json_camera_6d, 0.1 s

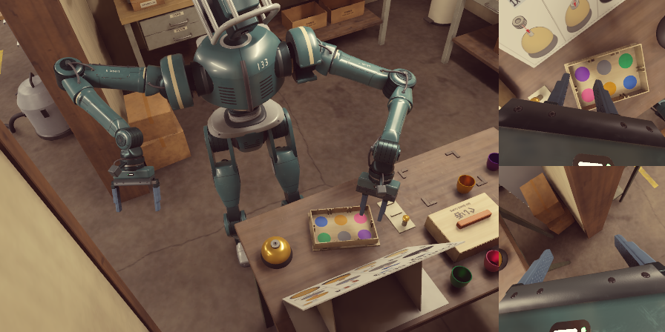R -334 123 1214, 6 97 22, -99 4 11, 110. L 366 144 1214, -5 87 48, -88 -27 39, 43. Base. Camera 1145, -11 -67 -74
{"right": {"position": [-0.334, 0.123, 1.214], "rotation": [-0.102, 0.224, -0.969, -0.993, 0.035, 0.112], "gripper": 0.110}, "left": {"position": [0.366, 0.144, 1.214], "rotation": [-0.471, 0.403, -0.784, -0.880, -0.269, 0.391], "gripper": 0.043}, "base": [0.000, 0.000, 0.000]}

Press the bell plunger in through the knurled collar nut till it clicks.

{"right": {"position": [-0.334, 0.123, 1.214], "rotation": [-0.102, 0.224, -0.969, -0.993, 0.035, 0.112], "gripper": 0.110}, "left": {"position": [0.402, 0.137, 1.215], "rotation": [-0.215, 0.412, -0.886, -0.976, -0.053, 0.212], "gripper": 0.043}, "base": [0.000, 0.000, 0.000]}
